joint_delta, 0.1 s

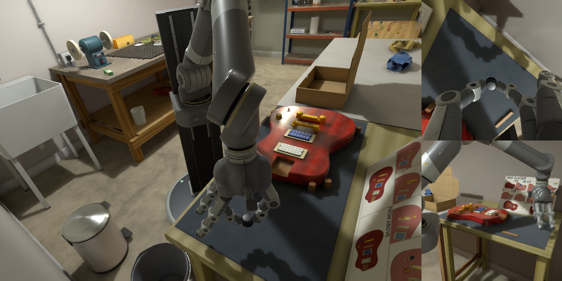R joints -22 37 -34 86 4 73 66, 680 -12 933, 5 2 -100, -23 -97 -3, 17, tips 0 -22 175, 30 105 172, 0 17 177, -30 108 171. Torso joints 674. Base. Camera 995 -121 1386, -81 13 -58, 24 96 -11

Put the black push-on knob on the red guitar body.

R447415486593509437536486t500508497i500504497m500487495r500501499
